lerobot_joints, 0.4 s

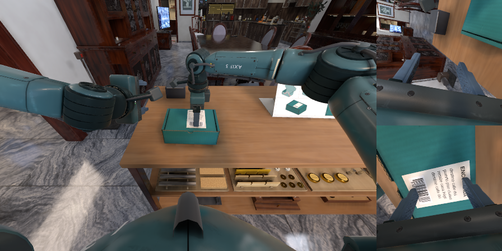R joints 105 13 -103 74 -75 84 -28, 523 -33 908, 3 -1 -100, 100 -4 3, 84. L joints 138 41 -129 140 -140 68 20, 471 143 1026, 91 -7 -41, -41 3 -91, 69. Torso joints 291. Base. Head 0 42. Camera 112 0 1225, 74 0 -67, 0 -100 0
{"right_j1.pos": 104.7, "right_j2.pos": 12.7, "right_j3.pos": -103.4, "right_j4.pos": 74.4, "right_j5.pos": -75.2, "right_j6.pos": 83.9, "right_j7.pos": -28.4, "right_grip.pos": 76, "left_j1.pos": 138.3, "left_j2.pos": 41.4, "left_j3.pos": -128.6, "left_j4.pos": 139.6, "left_j5.pos": -140.2, "left_j6.pos": 67.9, "left_j7.pos": 19.9, "left_grip.pos": 63, "t1.pos": 290.5, "forward.pos": 0.0, "left.pos": 0.0, "turn_left.pos": 0.0, "pan.pos": -0.1, "tilt.pos": 42.0}

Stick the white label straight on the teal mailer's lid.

{"right_j1.pos": 105.9, "right_j2.pos": 12.5, "right_j3.pos": -102.5, "right_j4.pos": 73.6, "right_j5.pos": -74.2, "right_j6.pos": 85.8, "right_j7.pos": -29.0, "right_grip.pos": 76, "left_j1.pos": 138.4, "left_j2.pos": 41.4, "left_j3.pos": -128.6, "left_j4.pos": 139.5, "left_j5.pos": -140.1, "left_j6.pos": 67.9, "left_j7.pos": 19.8, "left_grip.pos": 63, "t1.pos": 290.4, "forward.pos": 0.1, "left.pos": -0.2, "turn_left.pos": 0.0, "pan.pos": -0.1, "tilt.pos": 42.0}
